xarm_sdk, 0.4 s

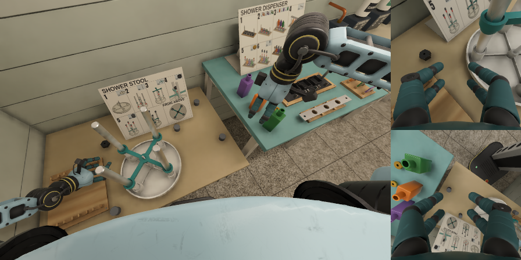R 369 -258 377, 0 0 -100, -74 67 0, 44, tips 18 -30 131, 19 30 131, -19 30 131, -19 -30 131. L 373 376 101, 65 -30 -70, -50 -86 -9, 43, tips 19 30 131, 19 -30 131, -19 -30 131, -19 30 131. Base. Camera 118 -10 750, 49 -8 -87, -15 -99 0
right.set_servo_cartesian([368.9, -258.4, 377.3, 180.0, -0.1, -131.9])
right.set_gripper_position(337)
right.move_thumb(18.4, -30.1, 131.1)
right.move_index(18.6, 30.4, 130.9)
right.move_middle(-18.6, 30.1, 130.9)
right.move_ring(-18.6, -30.5, 130.9)
left.set_servo_cartesian([372.7, 376.1, 100.8, -172.5, -45.2, -35.6])
left.set_gripper_position(329)
left.move_thumb(19.0, 29.7, 131.2)
left.move_index(18.6, -29.7, 131.0)
left.move_middle(-18.6, -29.7, 130.9)
left.move_ring(-18.6, 30.1, 131.2)
base.move(0.0, 0.0, 0.0)

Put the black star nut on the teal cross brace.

right.set_servo_cartesian([368.9, -258.8, 377.2, 180.0, -0.1, -131.9])
right.set_gripper_position(334)
right.move_thumb(18.1, -30.9, 131.3)
right.move_index(18.6, 29.9, 130.7)
right.move_middle(-18.6, 30.7, 131.1)
right.move_ring(-18.6, -30.1, 130.9)
left.set_servo_cartesian([472.7, 404.0, 96.2, -171.7, -22.4, -46.3])
left.set_gripper_position(335)
left.move_thumb(19.0, 29.8, 131.2)
left.move_index(18.6, -30.4, 130.9)
left.move_middle(-18.6, -30.3, 130.8)
left.move_ring(-18.6, 30.7, 131.1)
base.move(0.0, 0.1, 0.0)
